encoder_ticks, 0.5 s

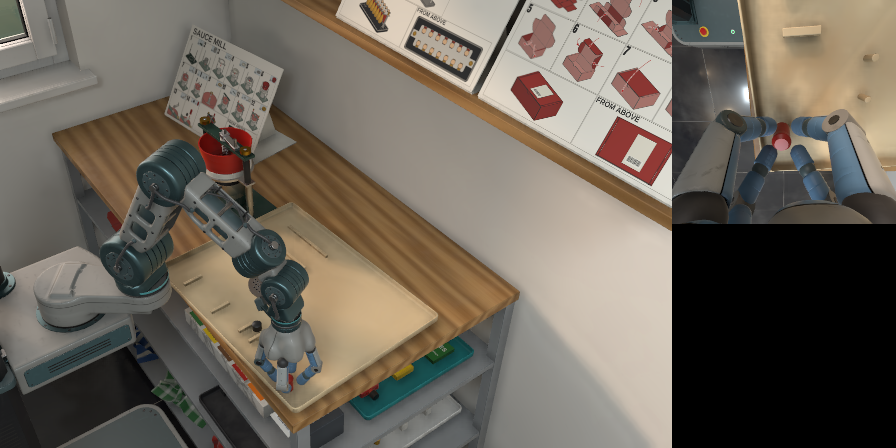R joints 37 26 20 115 0 45 -18, 349 -414 40, 0 0 -100, 71 -71 -1, 31, tips 0 -25 158, 25 0 157, 0 25 157, -25 0 157. Torso joints 594. Base. Camera -183 -1283 1263, 47 62 -63, 80 -60 1
2474,2340,2277,3357,2050,2561,1841,31,0,-25,158,25,0,157,0,25,157,-25,0,157,594,0,0,2048

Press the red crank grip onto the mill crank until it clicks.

2474,2341,2292,3363,2050,2538,1841,31,0,-26,158,25,0,157,0,25,157,-25,0,157,594,0,0,2048
